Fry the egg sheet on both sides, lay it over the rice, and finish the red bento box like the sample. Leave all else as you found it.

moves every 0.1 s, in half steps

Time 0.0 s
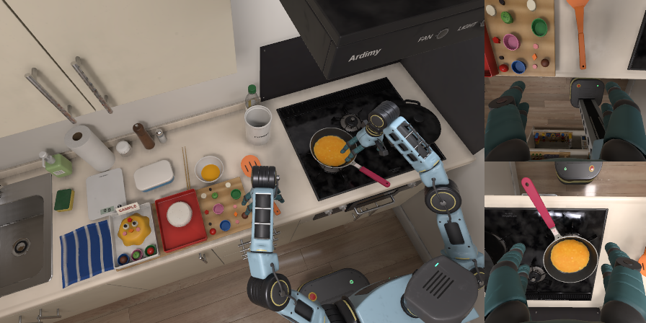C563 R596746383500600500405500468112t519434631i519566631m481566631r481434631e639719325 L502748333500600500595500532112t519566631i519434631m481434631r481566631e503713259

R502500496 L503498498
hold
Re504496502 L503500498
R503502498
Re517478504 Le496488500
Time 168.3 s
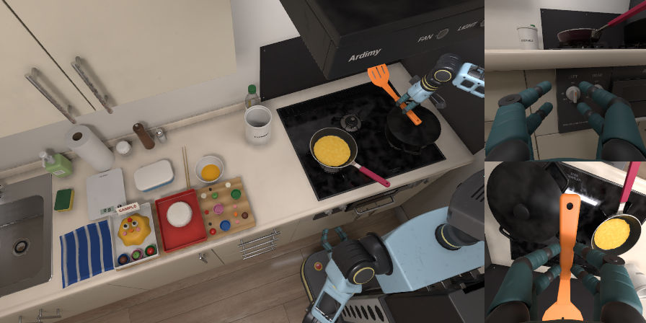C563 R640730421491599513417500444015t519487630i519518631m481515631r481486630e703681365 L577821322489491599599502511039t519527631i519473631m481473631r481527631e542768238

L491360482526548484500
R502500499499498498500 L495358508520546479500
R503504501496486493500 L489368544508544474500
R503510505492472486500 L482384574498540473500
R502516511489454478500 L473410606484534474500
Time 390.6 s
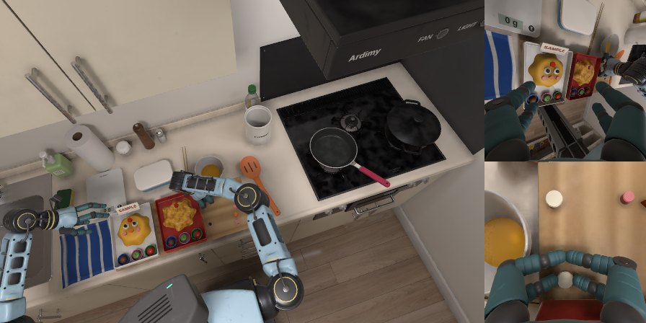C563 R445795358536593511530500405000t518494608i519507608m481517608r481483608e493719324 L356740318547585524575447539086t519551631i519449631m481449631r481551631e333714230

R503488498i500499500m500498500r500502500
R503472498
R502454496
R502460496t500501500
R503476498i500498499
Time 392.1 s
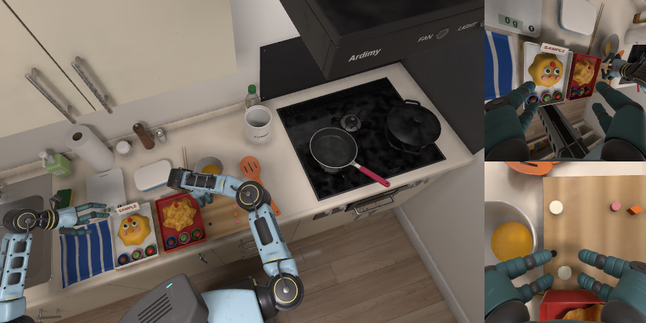C563 R445788358536593511530500405031t518477609i519523610m481524610r481477609e495716325 L356740318547585524575447539086t519551631i519449631m481449631r481551631e333714230

R503504498
R503508498
R502516499
R502520499
R502524499
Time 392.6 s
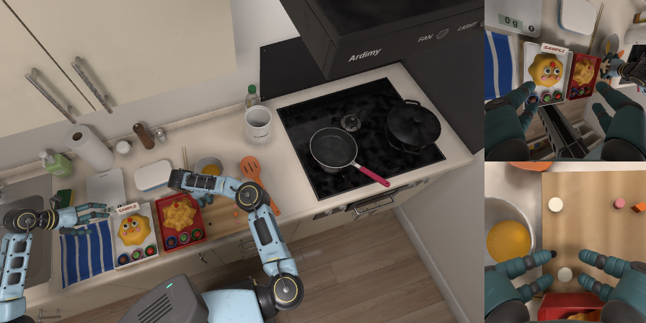C563 R445791358536593511530500405032t518476609i519524610m481524609r481476609e494717325 L356740318547585524575447539086t519551631i519449631m481449631r481551631e333714230

R502524499
R503520501
R503516498
R503510498
hold
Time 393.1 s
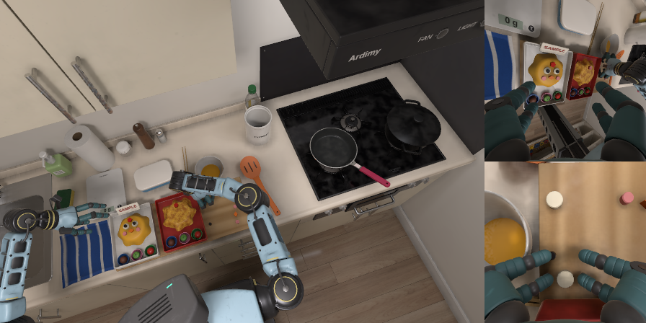C563 R445794358536593511530500405032t518476609i519524610m481524609r481476609e493719324 L356740318547585524575447539086t519551631i519449631m481449631r481551631e333714230

hold
hold
Rt500505499i500495499m500495500r500505500
hold
Rt500505500i500495500
Rt500505500i500495500m500496500r500505500
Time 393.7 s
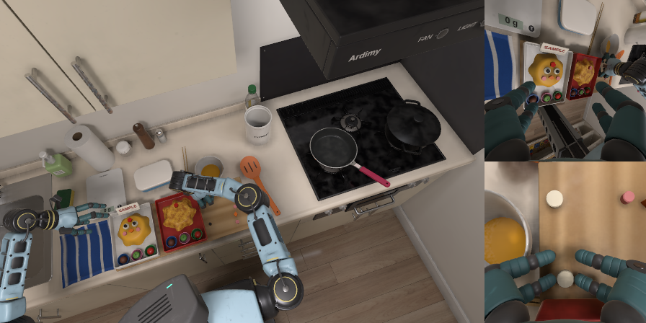C563 R445794358535593511530500405021t518481609i519519609m481520608r481480608e493719324 L356740318547585524575447539086t519551631i519449631m481449631r481551631e333714230

Rt500504500i500495500m500496500
Rt500503500m500496501r500504501
Rt500500499i500499499m500499500r500501500
Rt500500499i500499499m500499499r500501499
Ri500500499
hold
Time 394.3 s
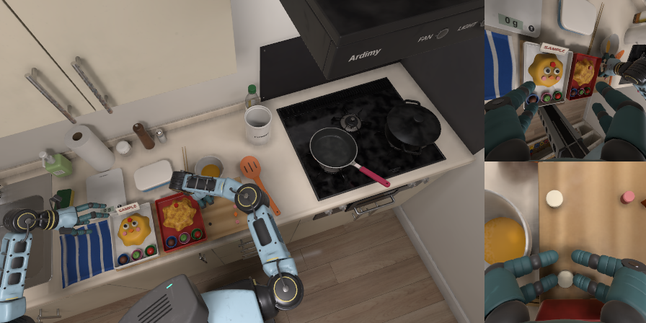C563 R445795358535593511530500405014t518484608i519515608m481518608r481482608e493719324 L356740318547585524575447539086t519551631i519449631m481449631r481551631e333714230

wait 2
R503498498
R503494498
R506492491
R509490485t500501500i500499500m500498500r500502500
R512492478
R515494474
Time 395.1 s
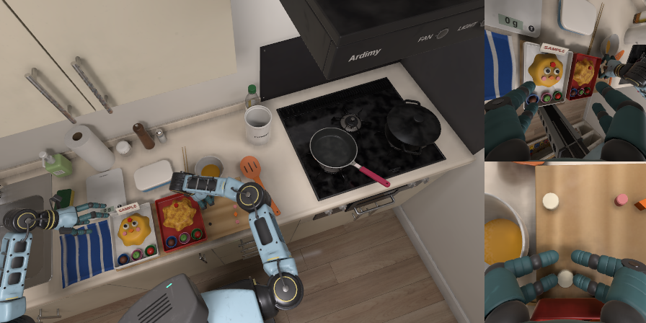C563 R446793356536593512530500405013t518485608i519514608m481518608r481482608e495718325 L356740318547585524575447539086t519551631i519449631m481449631r481551631e333714230

R514496470i500499500m500498499r500503499
R514496470
R512496474e511488503
R511498479r500502499
Rt500501500i500499500m500497499r500502499
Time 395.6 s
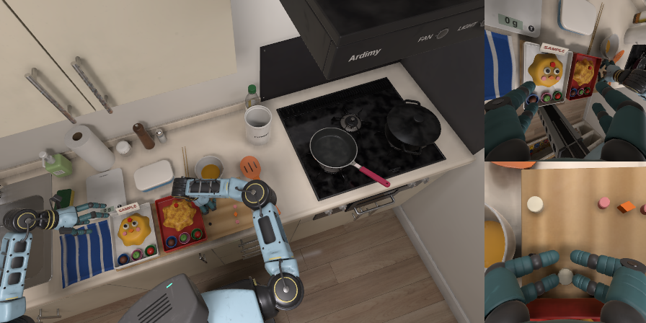C563 R448793351536593512530501405012t518485608i519514608m481516608r481484608e499716326 L356740318547585524575447539086t519551631i519449631m481449631r481551631e332713230

R505500492
Rt500499501i500501501m500499501r500500501
Rt500499501
Ri500502501r500500501
Rt500493501i500508501m500506501r500494501
R503498498497500507500t500490501i500510501m500509501r500491501
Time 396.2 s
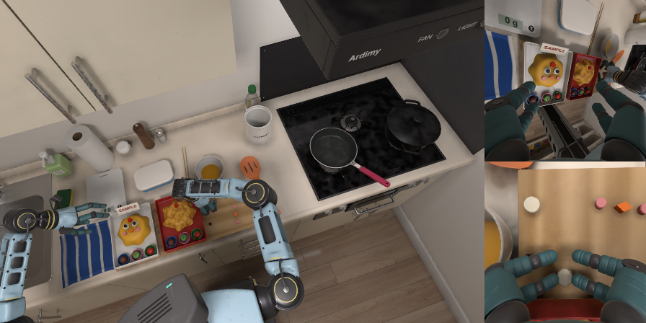C563 R449793350536593511530500405020t518481609i519518609m481518609r481482609e499716326 L356740318547585524575447539086t519551631i519449631m481449631r481551631e332713230

R503498498495500515500
R503498501491500524500t500496500i500505500m500505500
R503498501491500531500
R503496501491500531500
R504496500492500526500
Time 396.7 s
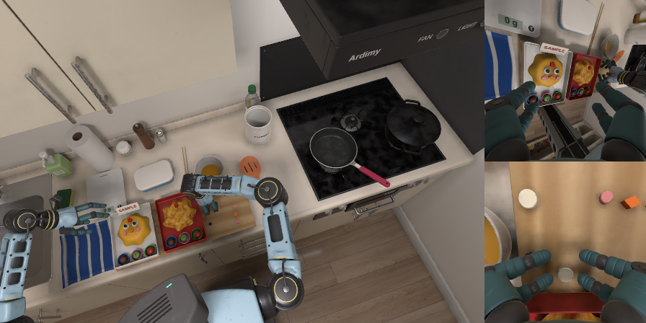C563 R448793350520598506530500405033t518475610i519524609m481524609r481476610e508716327 L356740318547585524575447539086t519551631i519449631m481449631r481551631e332713230

hold
R502498499
hold
hold
hold
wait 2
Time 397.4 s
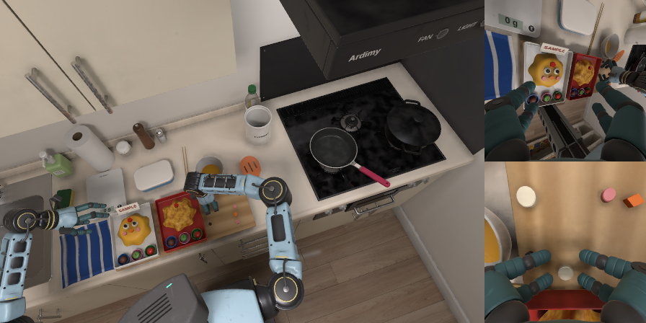C563 R448792350514599504530500405033t518475610i519524609m481524609r481476610e512717327 L356740318547585524575447539086t519551631i519449631m481449631r481551631e332713230

R503506498
R503514498
R503520498
R503520498
R502514496
